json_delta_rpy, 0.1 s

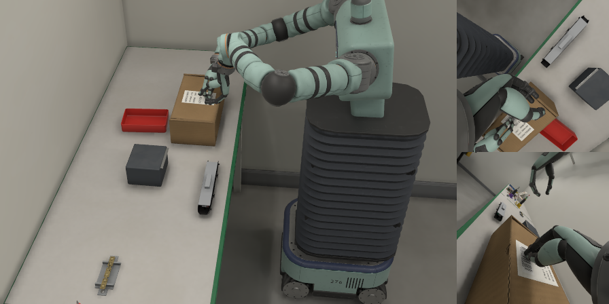R 534 27 111, 16 40 -90, 34 84 43, 0, tips 11 39 103, 18 43 106, 4 43 105. L 520 206 228, 81 -1 -59, 59 -1 81, 20, tips 13 -22 104, 18 -55 105, 3 -55 105. Base. Camera 280 1711 1270, 8 -76 -64, -99 -11 0

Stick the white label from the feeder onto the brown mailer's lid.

{"left": {"position": {"x": 1.5, "y": 7.3, "z": 3.4}}}
